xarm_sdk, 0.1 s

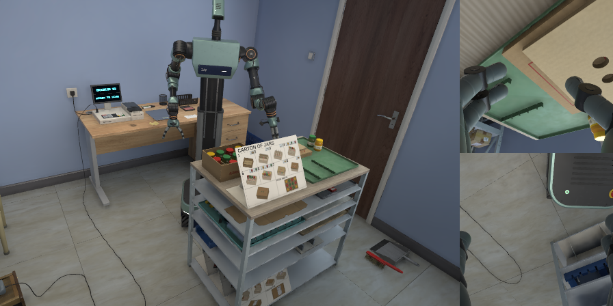R 98 -279 801, 0 1 -100, -9 100 1, 126, tips 0 -75 146, 12 74 147, -12 74 147. L 515 391 1011, 7 33 -94, -98 19 -1, 57, tips 0 37 145, 12 -36 147, -12 -36 146. Base. Camera 2224 -131 1751, -89 12 -45, 9 99 9
right.set_servo_cartesian([97.7, -278.8, 801.3, 179.5, 0.1, -175.1])
right.set_gripper_position(850)
right.move_thumb(0.0, -74.9, 145.6)
right.move_index(11.5, 73.7, 146.7)
right.move_middle(-11.5, 73.7, 146.7)
left.set_servo_cartesian([515.2, 391.0, 1011.4, -179.6, 19.8, -101.1])
left.set_gripper_position(381)
left.move_thumb(0.0, 37.4, 145.4)
left.move_index(11.5, -36.3, 146.6)
left.move_middle(-11.5, -36.1, 146.5)
base.move(0.0, 0.0, 0.0)

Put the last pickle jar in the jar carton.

right.set_servo_cartesian([97.7, -278.9, 801.3, 179.5, 0.1, -175.1])
right.move_index(11.5, 73.6, 146.8)
right.move_middle(-11.5, 73.6, 146.8)
left.set_servo_cartesian([483.6, 441.1, 1011.1, -179.6, 19.8, -84.1])
left.set_gripper_position(382)
left.move_thumb(0.0, 38.0, 145.4)
left.move_index(11.5, -36.6, 146.7)
left.move_middle(-11.5, -36.8, 146.5)
base.move(-0.1, -0.2, 0.0)
